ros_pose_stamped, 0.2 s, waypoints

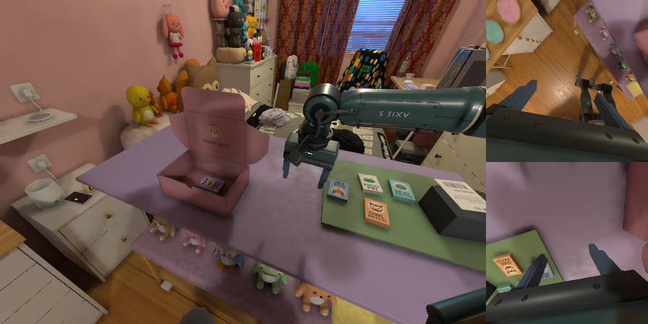R 452 -252 115, 11 -7 -99, 61 79 1, 80. L 391 408 311, 0 0 -100, 0 -100 0, 110. Base. Head -12 36. Camera 115 -18 443, 79 -17 -59, -21 -98 0
right_pose: {position: {x: 0.4516, y: -0.2521, z: 0.1151}, orientation: {x: 0.323, y: 0.944, z: -0.015, w: 0.064}}
right_gripper: {position: 0.0805}
left_pose: {position: {x: 0.3908, y: 0.4078, z: 0.3112}, orientation: {x: 1.000, y: 0.001, z: 0.000, w: 0.000}}
left_gripper: {position: 0.1100}
base: {forward: 0.0000, left: 0.0000, turn_left: 0.000}
head: {pan: -0.209, tilt: 0.629}

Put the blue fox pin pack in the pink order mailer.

right_pose: {position: {x: 0.4606, y: -0.3109, z: 0.1144}, orientation: {x: 0.325, y: 0.944, z: -0.016, w: 0.059}}
left_pose: {position: {x: 0.3910, y: 0.4077, z: 0.3105}, orientation: {x: 1.000, y: 0.001, z: 0.000, w: 0.000}}
base: {forward: -0.0002, left: 0.0001, turn_left: 0.000}
head: {pan: -0.208, tilt: 0.629}
